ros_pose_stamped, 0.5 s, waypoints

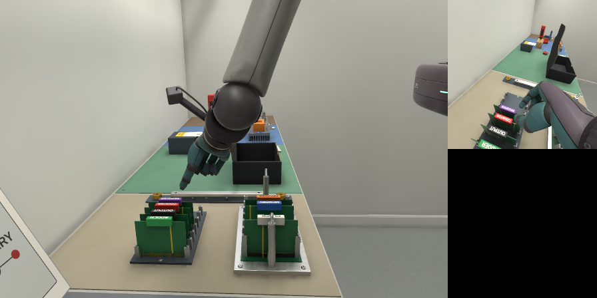R 606 38 141, 50 4 -87, 9 -100 1, 6, tips 16 31 125, 15 62 125, 7 43 73, -10 39 65, -21 39 59. Base. Camera 410 644 385, 18 -95 -27, -98 -17 -3
pose: {position: {x: 0.6061, y: 0.0385, z: 0.1410}, orientation: {x: -0.965, y: -0.047, z: -0.257, w: 0.008}}
gripper: {position: 0.0061}
thumb: {thumb_x: 0.0156, thumb_y: 0.0313, thumb_z: 0.1247}
index: {index_x: 0.0153, index_y: 0.0620, index_z: 0.1253}
middle: {middle_x: 0.0065, middle_y: 0.0427, middle_z: 0.0728}
ring: {ring_x: -0.0096, ring_y: 0.0393, ring_z: 0.0647}
little: {little_x: -0.0213, little_y: 0.0389, little_z: 0.0595}
base: {forward: 0.0000, left: 0.0000, turn_left: 0.000}

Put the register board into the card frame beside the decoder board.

pose: {position: {x: 0.6450, y: 0.0259, z: 0.1158}, orientation: {x: -0.965, y: -0.046, z: -0.257, w: 0.012}}
gripper: {position: 0.0054}
thumb: {thumb_x: 0.0158, thumb_y: 0.0322, thumb_z: 0.1238}
index: {index_x: 0.0151, index_y: 0.0619, index_z: 0.1252}
middle: {middle_x: 0.0058, middle_y: 0.0434, middle_z: 0.0741}
ring: {ring_x: -0.0096, ring_y: 0.0404, ring_z: 0.0653}
little: {little_x: -0.0206, little_y: 0.0395, little_z: 0.0597}
base: {forward: -0.0003, left: 0.0003, turn_left: 0.000}
